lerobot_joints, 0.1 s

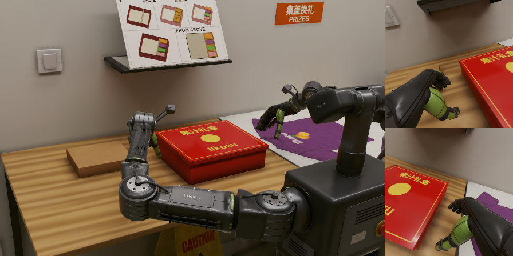R joints 112 55 -97 96 93 -58 54, 560 -201 109, 0 42 -91, 100 -3 -2, 88, tips 14 -5 125, 21 98 125, 4 98 125, -13 99 122, -28 98 106. L joints 94 57 -78 88 85 -56 43, 611 255 101, 13 -44 -89, -99 -6 -11, 60, tips 15 -8 124, 21 -83 125, 4 -83 125, -12 -85 121, -27 -85 109. Torso joints 263. Base. Camera -619 845 731, 79 -48 -37, -50 -86 4
{"right_j1.pos": 111.7, "right_j2.pos": 55.2, "right_j3.pos": -97.3, "right_j4.pos": 96.1, "right_j5.pos": 92.8, "right_j6.pos": -57.8, "right_j7.pos": 54.0, "right_grip.pos": 92, "right_thumb_x.pos": 14.5, "right_thumb_y.pos": -4.9, "right_thumb_z.pos": 124.5, "right_index_x.pos": 21.2, "right_index_y.pos": 98.3, "right_index_z.pos": 125.2, "right_middle_x.pos": 4.0, "right_middle_y.pos": 98.1, "right_middle_z.pos": 125.2, "right_ring_x.pos": -12.6, "right_ring_y.pos": 98.7, "right_ring_z.pos": 121.9, "right_little_x.pos": -27.6, "right_little_y.pos": 98.1, "right_little_z.pos": 105.6, "left_j1.pos": 94.3, "left_j2.pos": 57.0, "left_j3.pos": -78.1, "left_j4.pos": 87.5, "left_j5.pos": 85.2, "left_j6.pos": -55.7, "left_j7.pos": 43.2, "left_grip.pos": 62, "left_thumb_x.pos": 14.9, "left_thumb_y.pos": -8.2, "left_thumb_z.pos": 124.2, "left_index_x.pos": 20.8, "left_index_y.pos": -82.8, "left_index_z.pos": 125.3, "left_middle_x.pos": 4.1, "left_middle_y.pos": -83.4, "left_middle_z.pos": 125.1, "left_ring_x.pos": -12.1, "left_ring_y.pos": -85.3, "left_ring_z.pos": 121.1, "left_little_x.pos": -27.2, "left_little_y.pos": -85.2, "left_little_z.pos": 109.1, "t1.pos": 262.8, "forward.pos": 0.0, "left.pos": 0.0, "turn_left.pos": 0.0}

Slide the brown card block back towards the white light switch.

{"right_j1.pos": 113.6, "right_j2.pos": 57.2, "right_j3.pos": -97.0, "right_j4.pos": 99.4, "right_j5.pos": 92.0, "right_j6.pos": -60.9, "right_j7.pos": 53.5, "right_grip.pos": 94, "right_thumb_x.pos": 14.6, "right_thumb_y.pos": -5.2, "right_thumb_z.pos": 124.5, "right_index_x.pos": 21.2, "right_index_y.pos": 100.0, "right_index_z.pos": 125.2, "right_middle_x.pos": 4.0, "right_middle_y.pos": 99.6, "right_middle_z.pos": 125.1, "right_ring_x.pos": -12.6, "right_ring_y.pos": 100.3, "right_ring_z.pos": 121.9, "right_little_x.pos": -27.8, "right_little_y.pos": 99.7, "right_little_z.pos": 104.8, "left_j1.pos": 94.1, "left_j2.pos": 59.0, "left_j3.pos": -78.1, "left_j4.pos": 88.5, "left_j5.pos": 81.4, "left_j6.pos": -53.8, "left_j7.pos": 41.2, "left_grip.pos": 51, "left_thumb_x.pos": 14.9, "left_thumb_y.pos": -13.2, "left_thumb_z.pos": 124.2, "left_index_x.pos": 20.8, "left_index_y.pos": -77.3, "left_index_z.pos": 125.3, "left_middle_x.pos": 4.1, "left_middle_y.pos": -78.1, "left_middle_z.pos": 125.1, "left_ring_x.pos": -12.1, "left_ring_y.pos": -80.3, "left_ring_z.pos": 121.1, "left_little_x.pos": -27.2, "left_little_y.pos": -80.2, "left_little_z.pos": 109.0, "t1.pos": 262.9, "forward.pos": 0.0, "left.pos": 0.0, "turn_left.pos": 0.0}
